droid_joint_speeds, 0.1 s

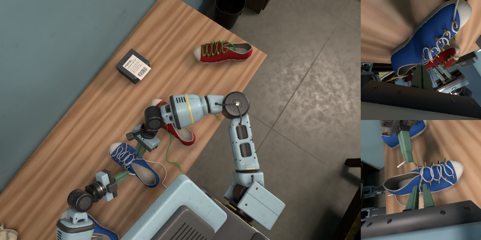R joints 131 50 -98 101 130 -58 -42, 516 -129 109, -7 69 -72, 98 -8 -18, 12. L joints 116 27 -80 90 124 -63 88, 506 -28 115, -26 -74 -63, 63 -62 47, 1. Torso joints 316. Base. Camera 350 -181 1175, 10 -16 -98, -80 -60 1

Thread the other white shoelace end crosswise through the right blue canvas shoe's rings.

[-0.04, -0.04, -0.04, 0.02, -0.03, 0.09, 0.01, 0.90, 0.00, -0.01, 0.00, 0.00, -0.01, 0.00, 0.01, 1.00, 0.001, 0.000, 0.000, 0.00]
